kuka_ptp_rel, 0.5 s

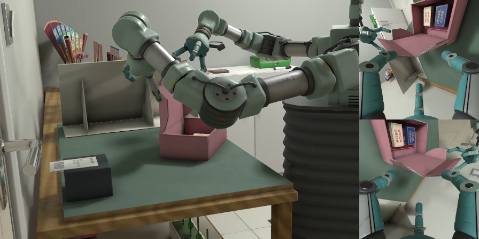R joints 85 40 -62 87 -91 84 144, 577 -92 258, 14 77 -62, 47 50 73, 104, tips 0 -60 146, 52 30 147, -52 30 147. L joints 73 41 -33 76 -115 119 117, 579 219 259, 12 -78 -62, -46 50 -73, 104, tips 0 60 146, 52 -30 147, -52 -30 146. Torso joints 240. Base. Camera 90 1405 439, 32 -92 -23, -95 -32 -4

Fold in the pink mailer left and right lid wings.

R: PTP_REL {A1 -0.22, A2 -0.57, A3 0.33, A4 -2.58, A5 1.36, A6 0.71, A7 0.24}
R: GRIP(104.3)
L: PTP_REL {A1 0.77, A2 -0.66, A3 -0.48, A4 -3.12, A5 0.46, A6 0.66, A7 0.14}
L: GRIP(104.4)
